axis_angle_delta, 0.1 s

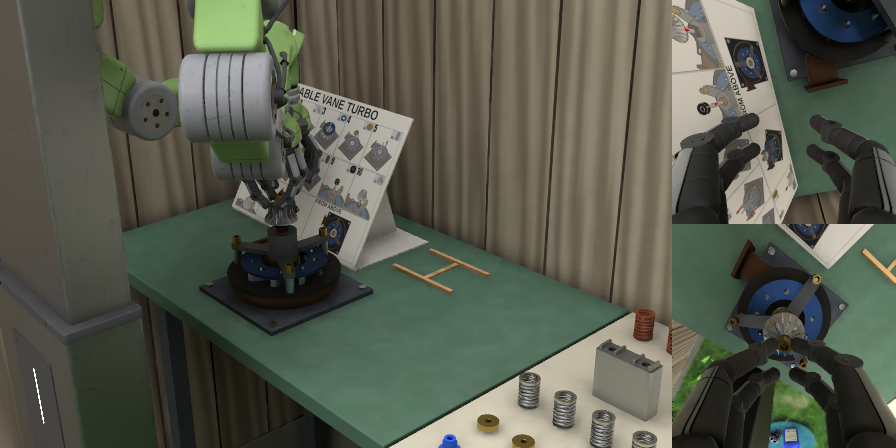R 292 54 191, 0 0 -100, 60 -80 0, 11, tips 19 -12 147, 18 14 147, -18 13 147, -18 -13 147. L 436 222 145, 0 0 -100, -97 25 0, 53, tips 18 34 147, 18 -34 147, -18 -34 146, -18 34 147. Base. Camera -534 -1170 773, 56 72 -40, 78 -62 -3

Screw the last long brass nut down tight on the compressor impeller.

right position: -0.1 0.1 0.0; rotation: -0.01 0.02 -1.00 3.7; gripper: 0.0; thumb: 0.0 0.9 -0.5; index: 0.0 -1.2 -0.5; middle: 0.0 -1.2 -0.5; ring: 0.0 1.2 -0.6
left position: 0.0 0.0 0.0; rotation: 0.22 -0.98 -0.03 0.1; gripper: 5.3; thumb: 0.0 0.0 0.0; index: 0.0 0.0 0.0; middle: 0.0 0.0 0.0; ring: 0.0 0.0 0.0
base: 0.0 0.0 0.0
